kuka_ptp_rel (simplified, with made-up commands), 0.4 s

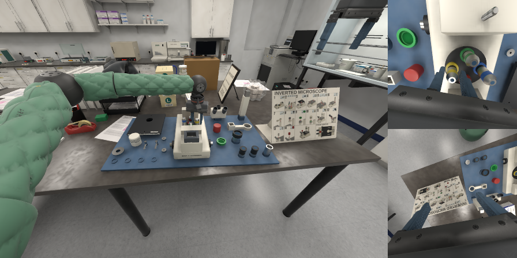R joints -14 128 27 93 127 -95 19, 678 -528 1377, 0 0 -100, 0 100 0, 110. L joints 99 24 -98 99 97 -84 61, 761 -38 1008, 0 0 -100, 21 98 0, 35. Torso joints 642. Base. Head -1 36. Camera 150 -6 1416, 80 -2 -60, -3 -100 0

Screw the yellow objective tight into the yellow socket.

L: PTP_REL {A1 1.58, A2 -0.22, A3 -2.04, A4 -0.06, A5 1.35, A6 1.73, A7 47.52}
